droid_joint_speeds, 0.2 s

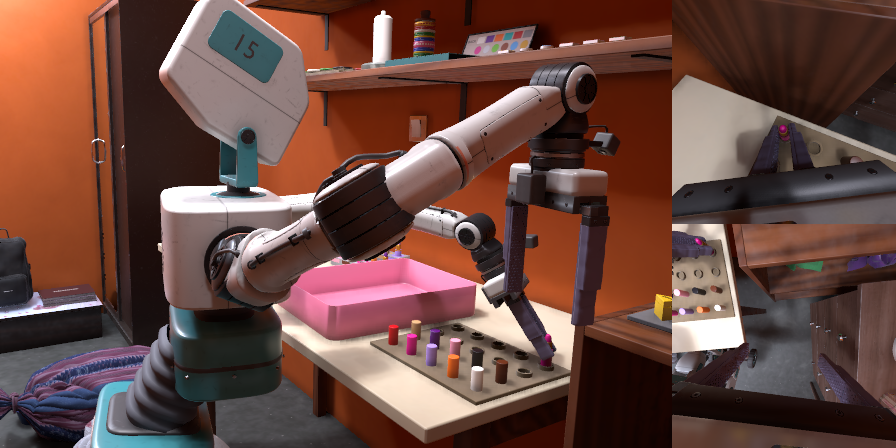R joints 156 64 -129 82 -68 115 -167, 389 -470 246, 0 0 -100, 0 -100 0, 128. L joints 99 -12 -103 50 95 -51 19, 618 -195 45, 41 -40 -82, -71 -71 0, 18. Torso joints 215. Base. Camera -87 -1075 463, 30 94 -17, 95 -30 2

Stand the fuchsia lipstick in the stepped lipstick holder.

[0.00, 0.00, 0.00, 0.00, 0.00, 0.00, 0.00, 0.00, 0.01, 0.00, 0.01, 0.00, 0.00, -0.01, 0.00, 1.00, 0.000, 0.000, 0.000, 0.00]
